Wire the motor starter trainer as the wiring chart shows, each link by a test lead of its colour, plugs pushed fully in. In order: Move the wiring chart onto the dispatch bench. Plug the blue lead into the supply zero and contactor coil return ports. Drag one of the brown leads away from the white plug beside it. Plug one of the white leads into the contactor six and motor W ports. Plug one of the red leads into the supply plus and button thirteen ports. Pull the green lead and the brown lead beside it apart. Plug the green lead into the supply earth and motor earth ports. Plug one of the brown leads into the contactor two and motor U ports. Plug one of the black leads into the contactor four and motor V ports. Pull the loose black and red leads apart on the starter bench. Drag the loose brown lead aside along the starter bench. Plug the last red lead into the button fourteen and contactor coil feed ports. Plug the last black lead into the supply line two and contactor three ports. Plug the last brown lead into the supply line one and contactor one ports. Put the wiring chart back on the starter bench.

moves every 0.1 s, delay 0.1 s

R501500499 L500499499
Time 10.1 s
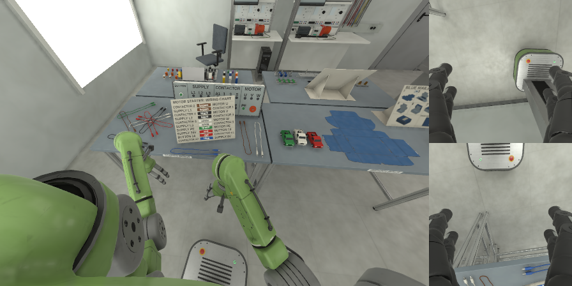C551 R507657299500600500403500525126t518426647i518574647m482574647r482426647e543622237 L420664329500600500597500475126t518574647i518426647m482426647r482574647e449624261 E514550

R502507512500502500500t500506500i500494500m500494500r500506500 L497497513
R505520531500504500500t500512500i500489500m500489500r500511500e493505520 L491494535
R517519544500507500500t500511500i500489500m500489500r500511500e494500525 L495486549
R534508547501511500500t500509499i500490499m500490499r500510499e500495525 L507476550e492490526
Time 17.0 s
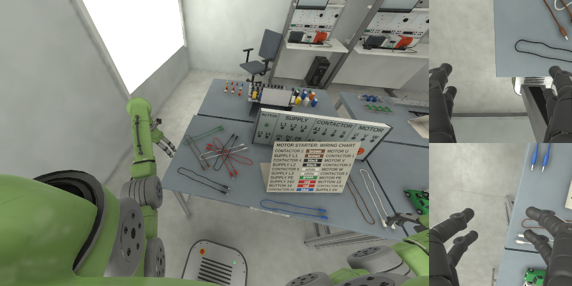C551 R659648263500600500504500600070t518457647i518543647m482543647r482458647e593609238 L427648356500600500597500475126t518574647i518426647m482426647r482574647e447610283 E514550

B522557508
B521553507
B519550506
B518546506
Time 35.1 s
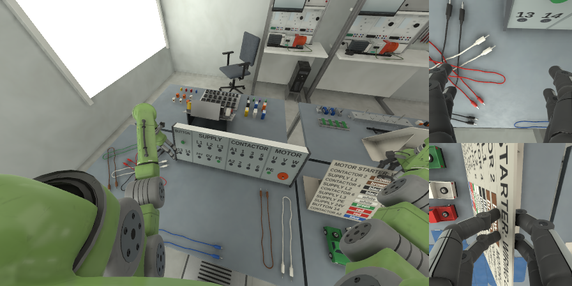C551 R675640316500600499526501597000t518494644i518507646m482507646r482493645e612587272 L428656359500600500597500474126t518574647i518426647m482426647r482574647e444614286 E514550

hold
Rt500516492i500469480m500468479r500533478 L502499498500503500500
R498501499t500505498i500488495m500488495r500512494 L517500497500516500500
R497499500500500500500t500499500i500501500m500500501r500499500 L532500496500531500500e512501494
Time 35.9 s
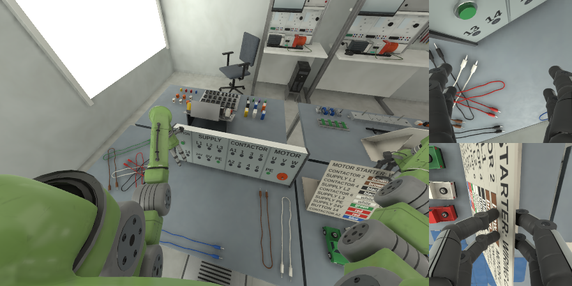C551 R674642316501600499526501597003t518491644i518510647m482510647r482491645e611589272 L445658357499600500566501425126t518574647i518426647m482426647r482574647e449616283 E514550

R498483499t500487502i500515500m500515499r500488501e501496501 L539501493499540499500e512500496
R498471498t500482502i500522499m500522499r500483501 L539500492499540500500
R497465496501500500500t500484501i500523498m500523498r500484501 L538501491500540499500
R496465489t500491501i500515499m500517498 L538500491500540499500
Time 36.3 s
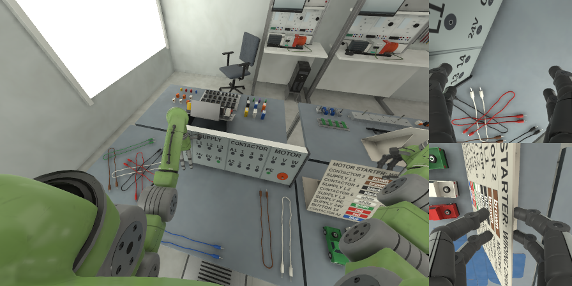C551 R674633316501600499526500597036t518475646i518527646m482528646r482477646e611587272 L462658354499600500513500401126t518574647i518426647m482426647r482574647e454616281 E514550

R491473468t500497500i500503500m500503500 L538501489499540499500
R485483450500500501500i500496501m500495501 L539500488500540499500
R472498450 L538500487500539499500
R459510462499499501500r500499500e463515473 L538501487500539500500
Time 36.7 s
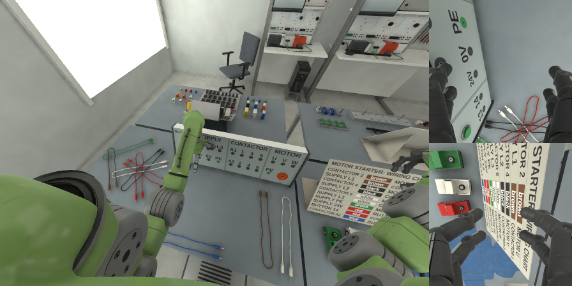C551 R670624302501600501526499597048t518469646i518534646m482534646r482470646e608585265 L479658350500600500456500410126t518574647i518426647m482426647r482574647e459618279 E514550

R449521484e458518482 L538501488500540500500
R443528503i500499500e458519490 L537501489499540499500
R442533513499499502500 L537501488499540499500
R446531513 L535500488500537499500
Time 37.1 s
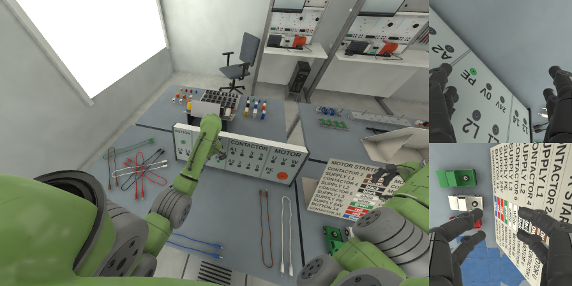C551 R650632298502600501525499597046t518469646i518532646m482532646r482469646e591594257 L495658346499600500414499450126t518574647i518426647m482426647r482574647e464620280 E514550

R466520507 L522500491500523499500
L508499495
L500499498500501500500
R499500499 L499500499
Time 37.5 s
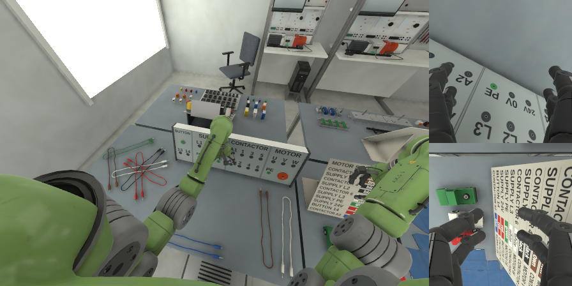C551 R638639301501600501524499597046t518469646i518531646m482532646r482469646e581601254 L503658343500600500403500476126t518574647i518426647m482426647r482574647e468621279 E514550

hold
hold
hold
L498499499
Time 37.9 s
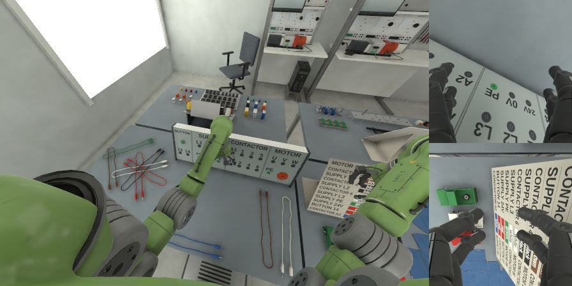C551 R638639301500600500524500597046t518469646i518531646m482532646r482469646e581601254 L503658343499600500403499476126t518574647i518426647m482426647r482574647e468621279 E514550

R498500499
hold
hold
R499499500
L498499499
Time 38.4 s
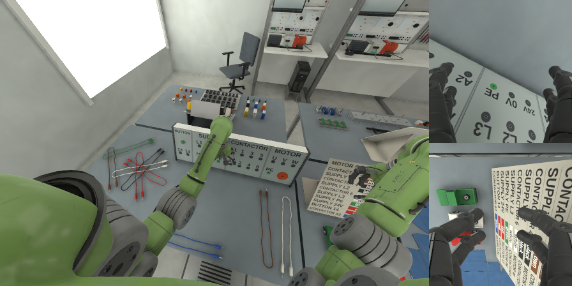C551 R638640301500600500524500597046t518469646i518531646m482532646r482469646e581601254 L503658343499600500403499476126t518574647i518426647m482426647r482574647e468621279 E514550

hold
hold
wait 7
Rt500497501i500502501m500502501r500498501
Rt500487503i500512503m500512503r500487503
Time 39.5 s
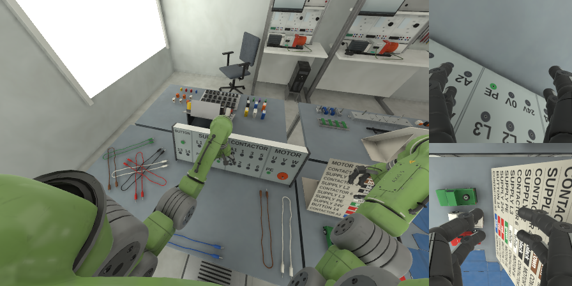C551 R638640301500600500524500597046t518469646i518531646m482532646r482469646e581601254 L503658343499600500403499476126t518574647i518426647m482426647r482574647e467621279 E514550

Rt500474503i500527503m500527503r500472503
Rt500468501i500536500m500534501r500465500
Rt500473498i500530497m500529497r500470497
Rt500484497
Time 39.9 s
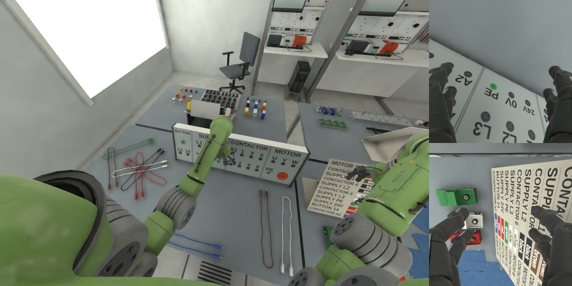C551 R638640301500600500524500597098t518443650i518557650m482557650r482443650e581601254 L503658343499600500403499476126t518574647i518426647m482426647r482574647e467621279 E514550

Rt500491497r500493498
Rm500503499
Rt500499500
R496500500t500505500i500498500m500498500r500502500 L501500499500502499500t500498500i500502500m500502500r500498500
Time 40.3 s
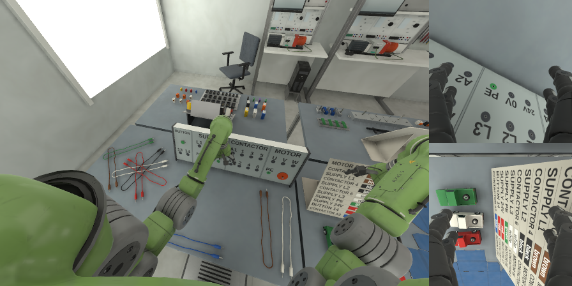C551 R638640301500600500524500597126t518426646i518574647m482573647r482426647e581601254 L503658343499600500403499476126t518574647i518426647m482426647r482574647e467621279 E514550

R478510504500499500500t500513500i500492500m500491500r500508500 L513500494500515499500t500492500i500508500m500508500r500492500e505497500
R457523509t500512500i500488500m500488500r500511500 L527500489500530499500t500488500i500512500m500512500r500488500e510493499
R445530511t500509500i500489500m500489500r500510500 L535500485500538500500t500489500i500511500m500511500r500489500e513489497
R443531511500499500500t500506500i500489500m500489500r500510500 L537500484500540499500t500492500i500511500m500511500r500489500e514489498
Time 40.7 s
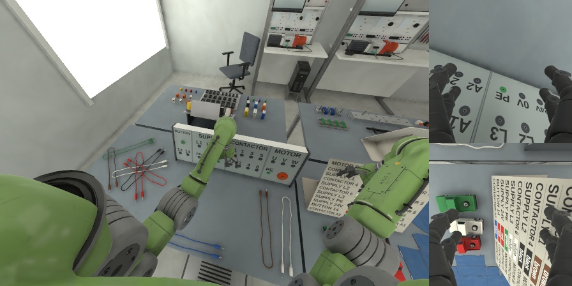C551 R630645303500600500523500597112t518437647i518566647m482565647r482434647e575606253 L509658341500600500400500497115t518566647i518434647m482434647r482566647e469620279 E514550

R443530512t500505500i500489500m500489500r500510500 L537500484500540499500t500495500i500511500m500511500r500489500
R447530511t500505500i500489500m500489500r500510500 L537500484500540499500t500495500i500511500m500511500r500489500
R464520508500499501500t500505500i500489500m500489499r500510500 L538500484501540499500t500494500i500511500m500511500r500489500e518498501
Rt500507500i500490497r500510498e495505499 L538500484501540499500t500493500i500510497m500510497r500490497e519499501
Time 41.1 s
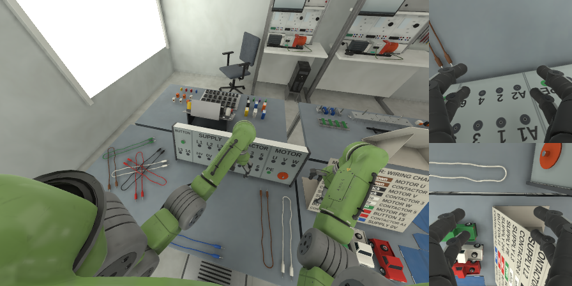C551 R607657309501600500522499598091t518445647i518552647m482551647r482447647e563617249 L525658335500600499415500552092t518556647i518448647m482448647r482552647e476617279 E514550

R498500500t500508499i500496499m500495498r500506498 L537500484501540500500t500492500i500504500m500504500r500496500
Rt500508499i500497498m500497498r500505498 L537500483500540499500t500492499i500503498m500503498r500497498
Rt500499500i500496499m500496499r500504499 L538499483500540499500t500499499i500503499m500503499r500497499
Rt500502501i500489498m500489498r500512498 L537500484500540499500t500498500i500511497m500511497r500489497
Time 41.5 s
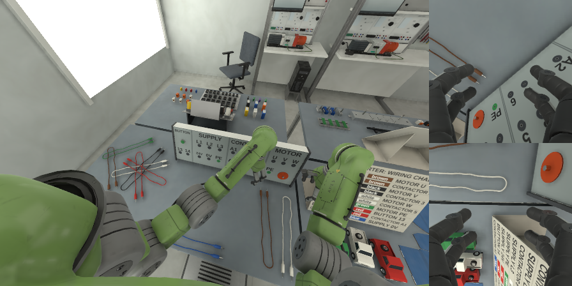C551 R603659309500600500521500598073t518454646i518543645m482543645r482457645e561618248 L541658328500600500458500591074t518547647i518456646m482456646r482544646e485616280 E514550

Ri500500499m500500499r500500499 L536500484500540499500i500500499m500500499r500500499
Rt500503500i500499500m500499500r500501500 L534500485500538499500t500496501i500501500m500501500r500499500
Rt500509499i500492499m500492499r500508499 L522499490501525499500t500490500i500508499m500508499r500492499
Rt500502498i500503500m500503500r500498500 L508499495501510499500t500498499i500499500m500499500r500501500
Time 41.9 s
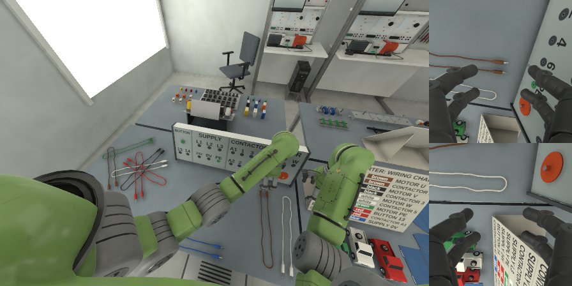C551 R603659309500600500521500598067t518456647i518538644m482538644r482461644e561618248 L557658322500600499514501599067t518544647i518461644m482461644r482539644e495616280 E514550

Rt500500497i500506500m500506500r500494500 Lt500501497i500495500m500495500r500505500
Rr500492500
L498499500i500496500m500496500r500504500
hold
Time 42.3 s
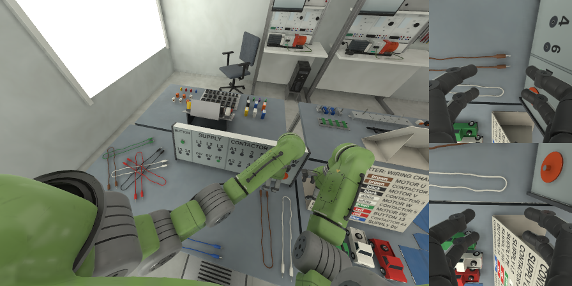C551 R603659309500600500521500598066t518458644i518541644m482541644r482459644e561618248 L559658321500600500523500597066t518542644i518460644m482460644r482540644e496616280 E514550

R500499499
R501499499
R500499499
hold
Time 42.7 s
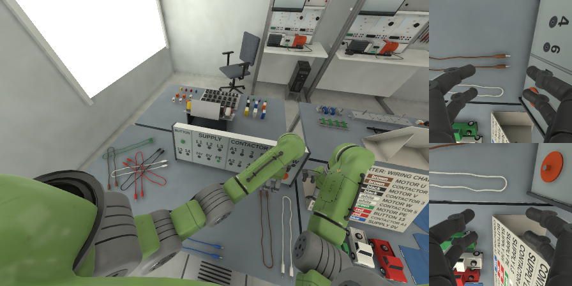C551 R604659309500600500521500598068t518458644i518542644m482542644r482458644e562618248 L559658321500600500523500597067t518542644i518459644m482459644r482541644e496616280 E514550

hold
B498500500
B492504500
B483509500
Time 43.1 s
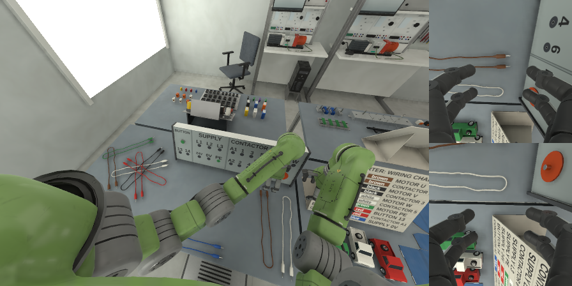C551 R604659309500600500521500598068t518458644i518542644m482542644r482458644e562618248 L559658320500600500523500597067t518542644i518459644m482459644r482541644e496616280 E514550

B474514500
B464519499
B456524499
B450527499
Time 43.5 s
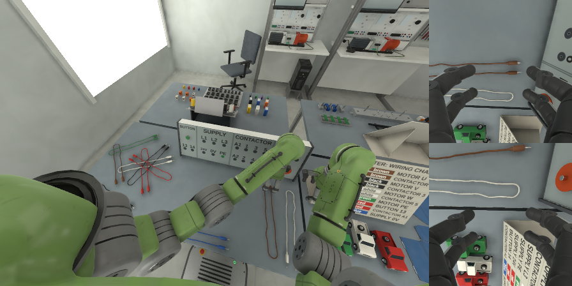C551 R603659308500600500521500598068t518458644i518542644m482542644r482458644e561618248 L558659319500600500523500597067t518542644i518459644m482459644r482541644e496616280 E514550

B445529500
B440531500
B438533499
B439533499
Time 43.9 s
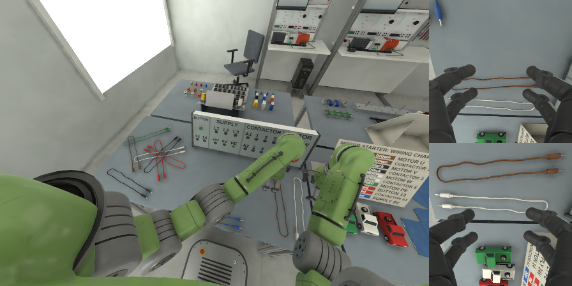C551 R604659309500600500521500598068t518458644i518542644m482542644r482458644e564618250 L559658320500600500523500597067t518542644i518459644m482459644r482541644e498616282 E514550

B440532499
B442530500
B447528499
B452525499
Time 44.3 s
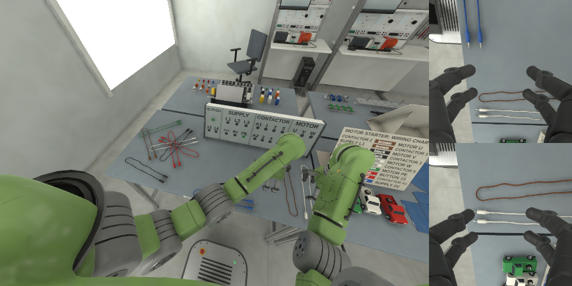C551 R604658310500600500521500598068t518458644i518542644m482542644r482458644e565618251 L560658321501600500523500597067t518542644i518459644m482459644r482541644e499616283 E514550

B459522499
B468517500
B477512500
B487507500
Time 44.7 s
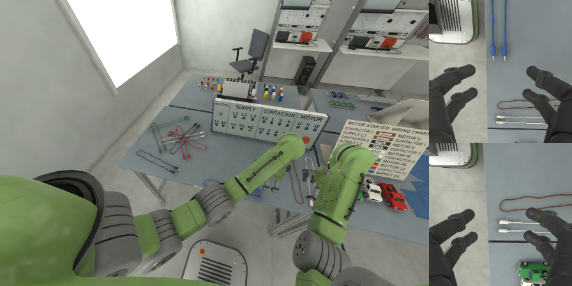C551 R604658310500600501521499598068t518458644i518542644m482542644r482458644e564618251 L560658321501600500523499597067t518542644i518459644m482459644r482541644e498616283 E514550

hold
hold
hold
hold
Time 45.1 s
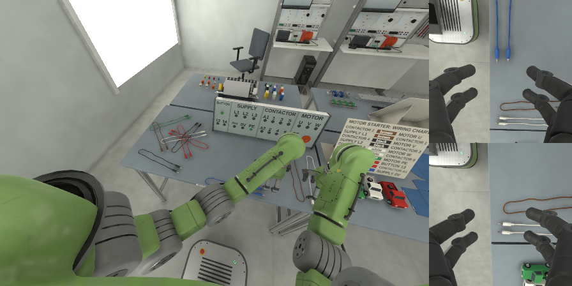C551 R604659310500600500521500598068t518458644i518542644m482542644r482458644e562618248 L560658321500600500523500597067t518542644i518459644m482459644r482541644e496616280 E514550

hold
hold
hold
hold
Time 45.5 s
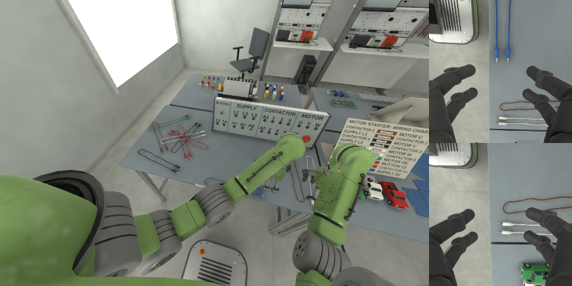C551 R604658309500600500521500598068t518458644i518542644m482542644r482458644e562618248 L559658321501600500523500597067t518542644i518459644m482459644r482541644e496616280 E514550

hold
R503512513 L503523512
R506523525 L505544522
R508528532 L504552522
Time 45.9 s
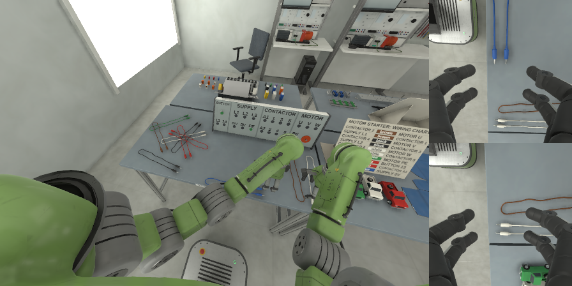C551 R605662313500600500521500598068t518458644i518542644m482542644r482458644e563619250 L560665324500600500523500597067t518542644i518459644m482459644r482541644e497617282 E514550

R508526530 L502545516
R504516518 L500528507
R500504505
R498498498 L498499497501500499500
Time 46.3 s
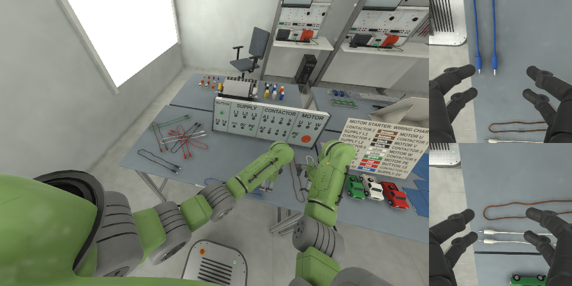C551 R607671322500600499521501598068t518458644i518542644m482542644r482458644e566623257 L561680328500600499523501597067t518542644i518459644m482459644r482541644e498622283 E514550

L498498497
hold
hold
L499500501
